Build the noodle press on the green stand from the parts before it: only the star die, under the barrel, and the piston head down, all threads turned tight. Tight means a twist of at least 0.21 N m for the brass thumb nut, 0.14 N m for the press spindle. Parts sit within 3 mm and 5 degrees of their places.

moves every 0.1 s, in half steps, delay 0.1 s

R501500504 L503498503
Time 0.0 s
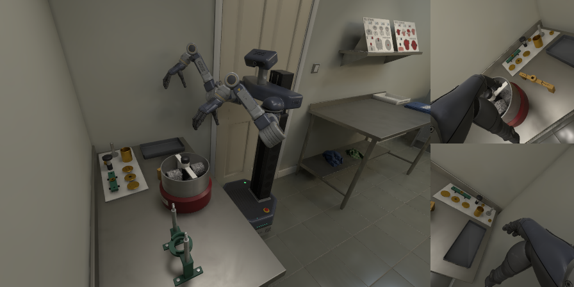C530 R441580565500600500407500464096t515488623i521606624m504606625r487607622l472604602e502592563 L492602477500600500593500536096t515512623i521394624m504394625r487393622l472396602e566600452

Le484512503
Le470530504
R501498502 Le454540509
Le459536510
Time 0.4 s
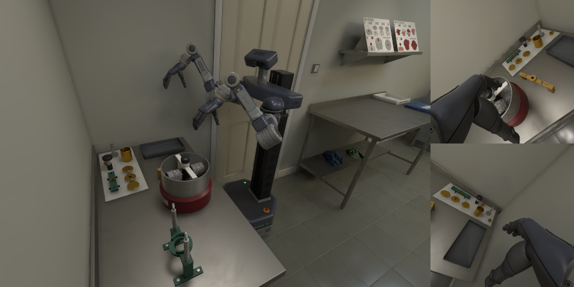C530 R441580565500600500407500464096t515488623i521606624m504606625r487607622l472604602e502592563 L492602477500600501593500536096t515512623i521394624m504394625r487393622l472396602e561605453

hold
hold
hold
hold
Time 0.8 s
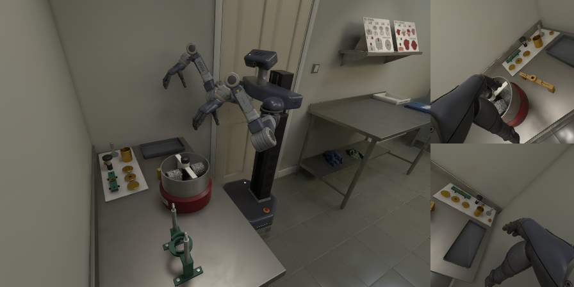C530 R441580565500600500407500464096t515488623i521606624m504606625r487607622l472604602e502592563 L492602477500600500593500536096t515512623i521394624m504394625r487393622l472396602e558607454

hold
B500500502
R501500504 B502502510
B505504522
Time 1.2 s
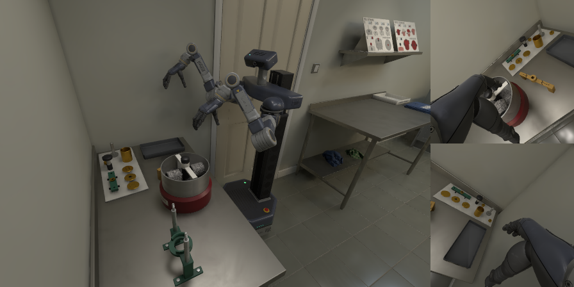C530 R441580563500600500407500463096t515488623i521606624m504606625r487607622l472604602e502592562 L493602476500600500593500537096t515512623i521394624m504394625r487393622l472396602e560607453

B508507535
B509509547
B511511557
B513512564
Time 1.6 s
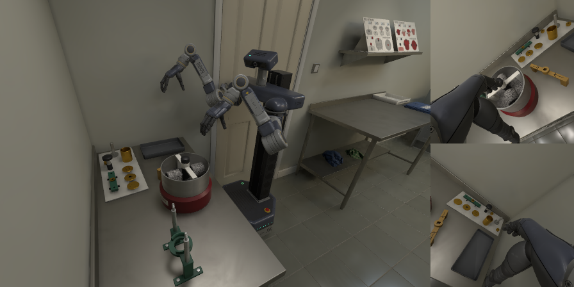C530 R441580543500600500412500452096t515488623i521606624m504606625r487607622l472604602e503592551 L503602462500600500588500548096t515512623i521394624m504394625r487393622l472396602e570607448

B514513570
B514514573
B515514574
B515514572
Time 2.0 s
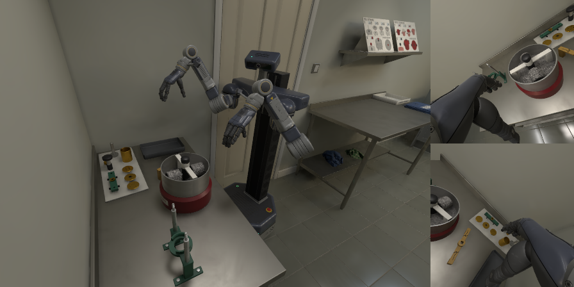C530 R452580501500600500426500432096t515488623i521606624m504606625r487607622l472604602e510592521 L531602438500600500574500568096t515512623i521394624m504394625r487393622l472396602e602607440

B513513569
B512512563
B511510554
B509508544
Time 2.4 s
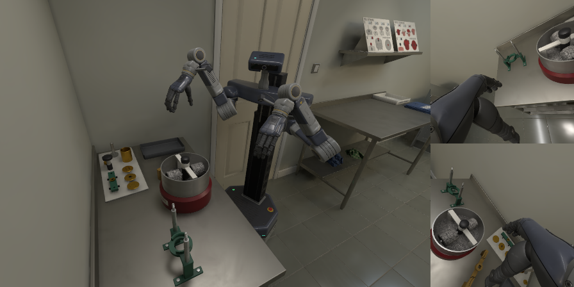C530 R467580470500600501441500419096t515488623i521606624m504606625r487607622l472604602e520592501 L557602423500600501559500581096t515512623i521394624m504394625r487393622l472396602e626607439

L495498504 B506506532
B504504520
B502502508
B502500508
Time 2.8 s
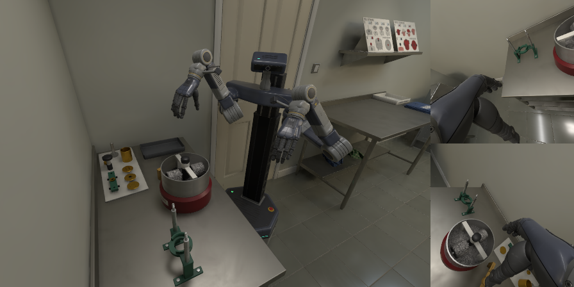C530 R474580460500600500447500415096t515488623i521606624m504606625r487607622l472604602e524592495 L567602419500600500553500585096t515512623i521394624m504394625r487393622l472396602e634607440

B504498518
B508497531
B511497542
B513497552
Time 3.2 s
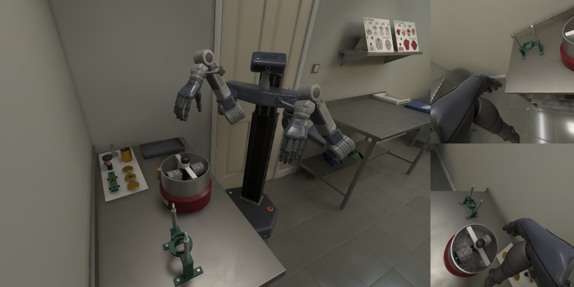C530 R478580452500600500452500412096t515488623i521606624m504606625r487607622l472604602e526592491 L574602418500600500548500588096t515512623i521394624m504394625r487393622l472396602e638607442

B515497561
B517497568
B518496572
B519496574
